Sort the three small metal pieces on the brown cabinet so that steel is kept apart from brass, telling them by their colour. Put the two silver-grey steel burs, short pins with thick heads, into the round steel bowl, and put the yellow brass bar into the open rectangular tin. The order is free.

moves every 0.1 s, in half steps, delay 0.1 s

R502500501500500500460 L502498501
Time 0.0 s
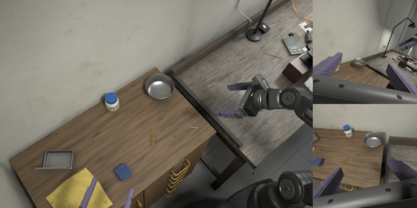C562 R574734379443573537551496586110e653666281 L480732302529507595596498471110e516711176

R499512502500498500460
R496532505500494503460
R491552508501490506500 L502500501
R488566511502488507460
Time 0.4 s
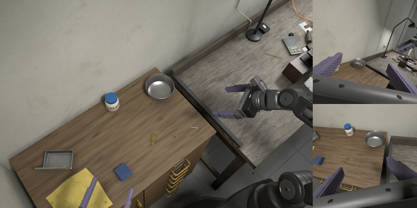C562 R573738379440572535548497588101e654666284 L480732302529507595596498471110e516711176

R486576512502486507460
R484584510502484507460
R484590510502484507460
R485592509501484508466
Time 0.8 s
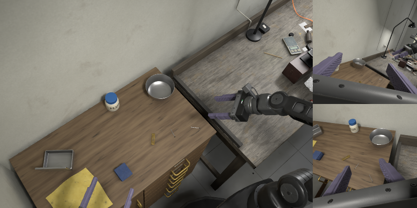C562 R569756381433569528537498593065e658666301 L480732302529507595596498471110e516711176

R485590509501484508500
R487590510502484507500
R487588513502486507500
R487588513502486507500
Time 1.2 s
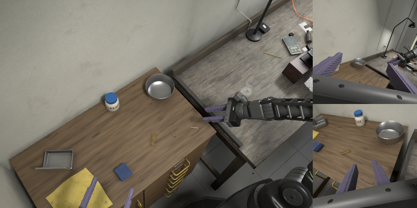C562 R566777383427565519525499597036e650667324 L480732302529507595596498471110e516711176

R488588511502486507500
R487588510501488508500
R489580507499490507500
R493570505501490506500
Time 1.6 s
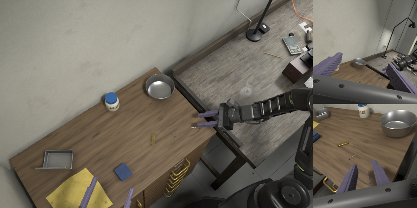C562 R563797386422561512515500599036e634676346 L480732302529507595596498471110e516711176

R496554505
R499540502502498501500
R500524500500498500500
hold
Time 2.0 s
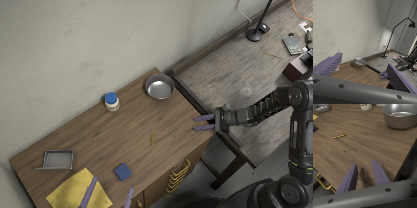C562 R562809386420560509511500599036e627687358 L480732302529507595596498471110e516711176

hold
R501498498
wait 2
R502498497
hold
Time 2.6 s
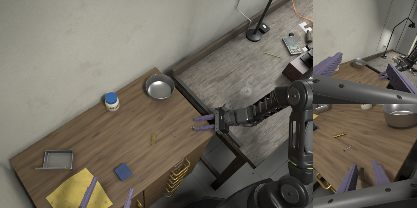C562 R562809386420560508511500599036e627688359 L480732302529507595596498471110e516711176

R503498500
hold
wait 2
R498502499
R495506496
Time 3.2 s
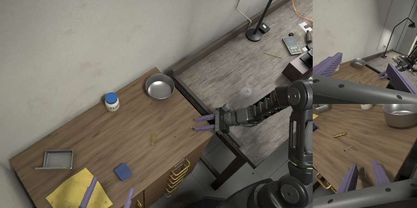C562 R562809386420560508511500599036e627687359 L480732302529507595596498471110e516711176

R495506496
R495506496
R495506496
R497506498502502501500
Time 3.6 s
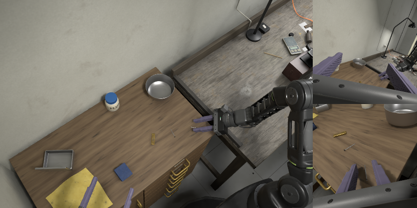C562 R560811386420560508510500599036e626689360 L480732302529507595596498471110e516711176

R498506499
R501506498
R503506500
R503506500
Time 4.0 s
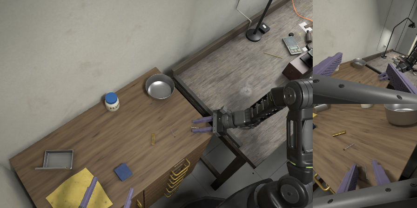C562 R560812386420559509511500599036e625690361 L480732302529507595596498471110e516711176

R503508500
R501500498500500500500
hold
hold
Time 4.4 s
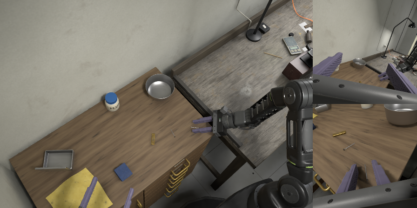C562 R560812385420559509511500599036e625691361 L480732302529507595596498471110e516711176

hold
hold
hold
R502500501500500500464
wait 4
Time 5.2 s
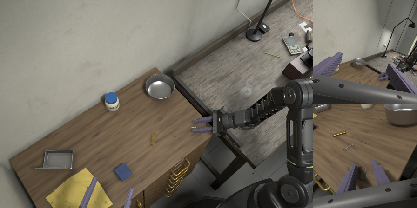C562 R560812385420559509511500599035e625690361 L480732302529507595596498471110e516711176

hold
hold
hold
hold
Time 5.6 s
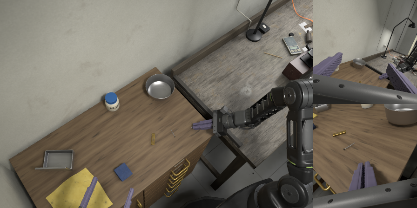C562 R560812386420559509511500599002e625690361 L480732302529507595596498471110e516711176

hold
R495486506498504499500
R488472516500510497500
R474460526500516497500
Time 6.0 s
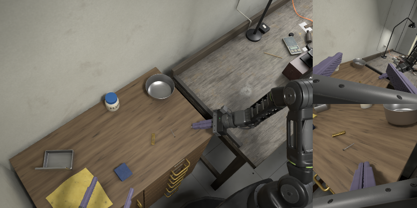C562 R559811386420559510513500599001e625689360 L480732302529507595596498471110e516711176

R466452537498522496500
R456448552499530494500
R447450563499534494500
R444458568499534494500
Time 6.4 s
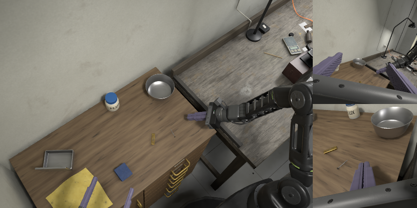C562 R552802395425562523529500596001e625682353 L480732302529507595596498471110e516711176

R442464569499534494500
R446472567498532496500
R470484540498520496500
R493494512
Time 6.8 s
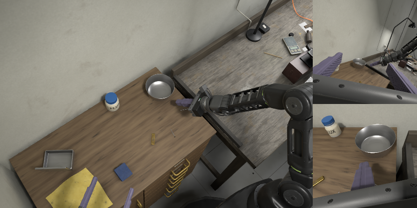C562 R539794410435565539552500585000e617680349 L480732302529507595596498471110e516711176

hold
R503500500502500501500
R503500500
hold
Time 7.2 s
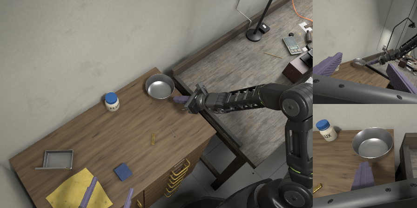C562 R537793411437566541554500584000e615680348 L480732302529507595596498471110e516711176

R503498500500500500536
R506502499500494500500
R510506497500486503500
R514508498502480504500
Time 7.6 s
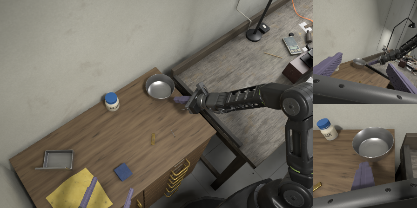C562 R538794411436566539552500586000e616680349 L480732302529507595596498471110e516711176

R516510500502474504500
R515510497502468504500
R518512497501466506500
R518514497501466506500
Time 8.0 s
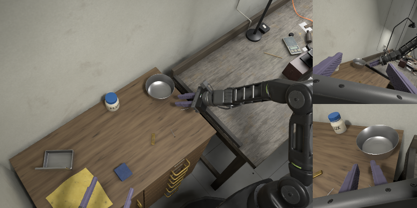C562 R541796411427563526533500594034e624684356 L480732302529507595596498471110e516711176

R519514495501466506500
R519514495501466506500
R522516495501466506500
R522516495499466504500
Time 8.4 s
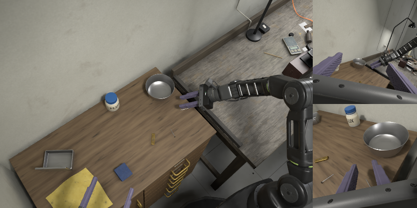C562 R545800411420560506507500600036e625691361 L480732302529507595596498471110e516711176

R521516496499466504500
R518516497499468504500
R517516495500474503500
R515514497500480503500
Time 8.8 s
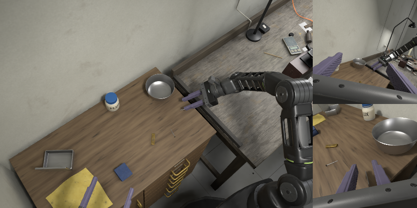C562 R549804410420558485482501598036e624700367 L480732302529507595596498471110e516711176

R511512499500486503500
R506508499500492503500
R503502500
R501500498500500500500
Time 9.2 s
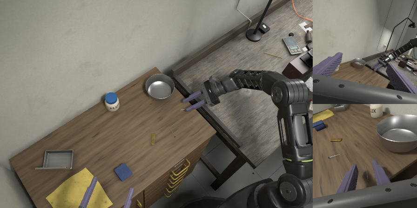C562 R551806410420556478473500596036e623705370 L480732302529507595596498471110e516711176

hold
hold
R498504499
R494512498
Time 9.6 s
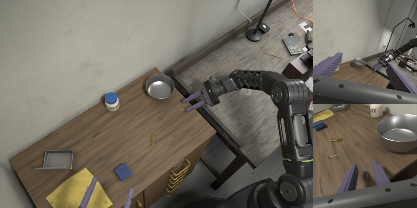C562 R551806410421557478474500596036e623705370 L480732302529507595596498471110e516711176

R492516497
R494518498
R497516498
R500514497
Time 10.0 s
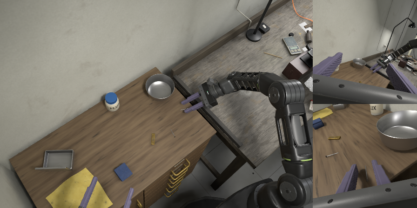C562 R549810409421557478473500596036e622708371 L480732302529507595596498471110e516711176

R500508497
R501506498
hold
hold
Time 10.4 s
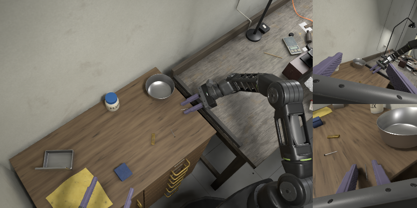C562 R549812409420556478474500596036e621710372 L480732302529507595596498471110e516711176

R501502498501500498464
hold
hold
hold
hold
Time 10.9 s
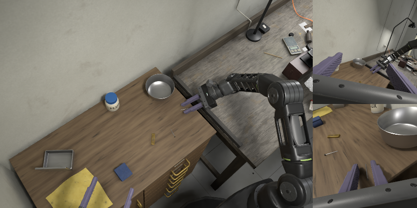C562 R549812408421557478473500596025e621709372 L480732302529507595596498471110e516711176

hold
hold
hold
hold
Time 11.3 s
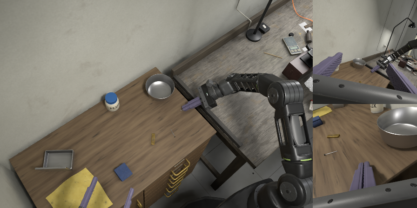C562 R549812409421557478474500596001e621709372 L480732302529507595596498471110e516711176

hold
R499482502500506500500
R498464503501514498500
R492450507501520496500
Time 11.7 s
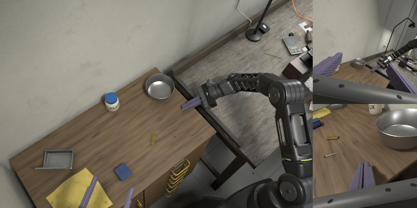C562 R548810409420557481477500597001e622708371 L480732302529507595596498471110e516711176

R488446511501524496500
R483446515501530496500
R479450519501534496500
R475454521499536494500
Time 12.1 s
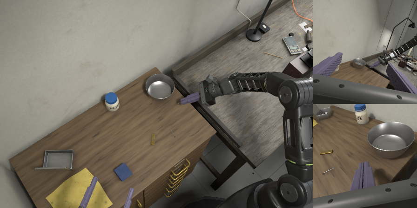C562 R545799412420560498498500600000e624695364 L480732302529507595596498471110e516711176

R474460523499536494500
R474466523501536496500
R473472524499536494500
R472478526498536496500
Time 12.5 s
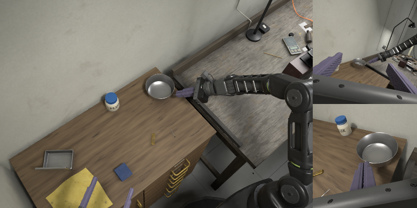C562 R539791417425563520525500597001e624687358 L480732302529507595596498471110e516711176

R470482528498536496500
R468488528499536494500
R465496528498536496500
R465504528498536496500
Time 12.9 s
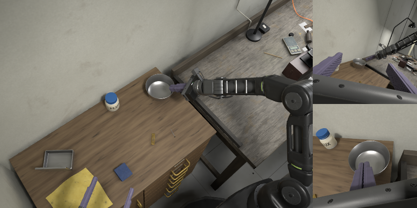C562 R531788424435566538551500586001e620684355 L480732302529507595596498471110e516711176

R465506531498536496500
R466508529500532497500
R470512528500528497500
R476512524501520498500
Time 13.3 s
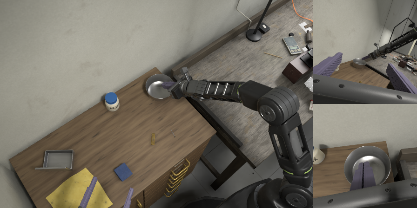C562 R524791429448569551571501571001e601685348 L480732302529507595596498471110e516711176

R485512519501514498500
R494506511501508498500
hold
hold
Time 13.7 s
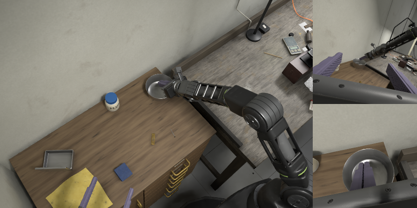C562 R520793433454570555577500564001e591689345 L480732302529507595596498471110e517711176

R503500500
hold
hold
hold
R504500501
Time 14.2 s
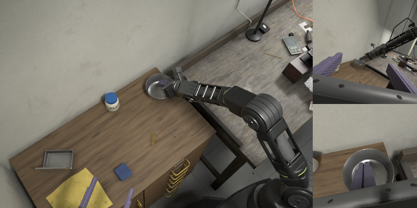C562 R520793433454570555577500564001e590689344 L480732302529507595596498471110e516711176

hold
hold
hold
R499510504
R497524508
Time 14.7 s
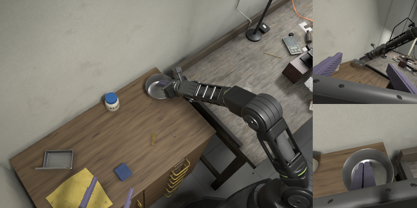C562 R521793433454570555577500564001e590690344 L480732302529507595596498471110e516711176

R497534510e475528506
R494540511500500503500e471534505
R493542509e474538507
R495540509e478536508
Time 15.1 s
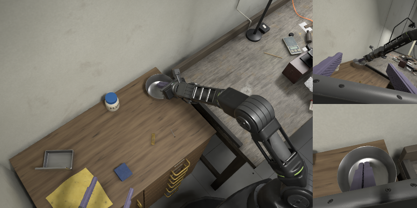C562 R519801435454569555577500564001e585696346 L480732302529507595596498471110e516711176

R495534509e482530506
R498526506
R499518504
R500510503
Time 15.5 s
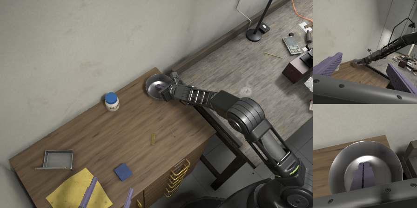C562 R518809437454569555577500564001e581702348 L480732302529507595596498471110e517711176

hold
hold
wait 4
R500496500
hold
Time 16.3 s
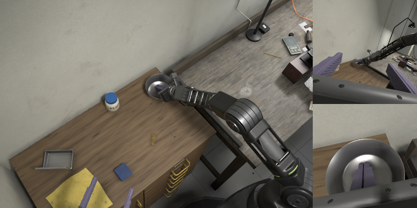C562 R517810437454569555577500564001e581704348 L480732302529507595596498471110e516711176

R503498500
hold
R503500500500500500519
hold
hold
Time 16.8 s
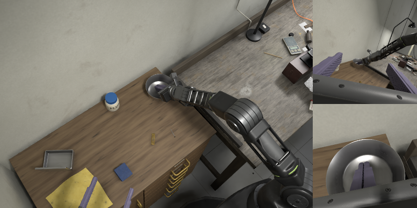C562 R517810437454569555577500564001e581704348 L480732302529507595596498471110e516711176

hold
hold
hold
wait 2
R505482497
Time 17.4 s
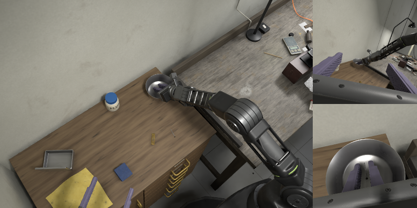C562 R517810437454569555577500564020e581704348 L480732302529507595596498471110e516711176

R509464492
R513446487
R517438482500502500516
R520440462500504500500
